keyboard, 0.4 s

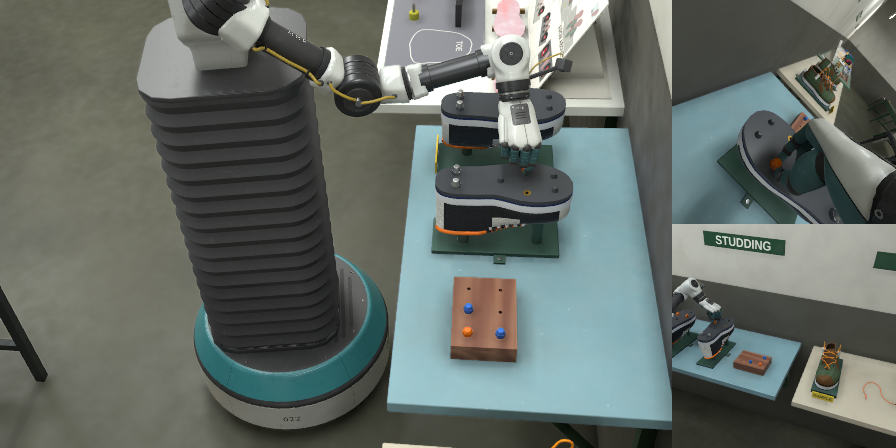R 276 1158 1302, 0 100 0, 10 0 -100, 2, tips 12 34 124, 16 57 125, 7 45 63, -10 43 56, -22 42 51. Base. Camera 1338, -6 70 71, 100 8 0

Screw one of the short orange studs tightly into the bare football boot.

> f1 z2 thumb -12 -21 7 index -3 20 7
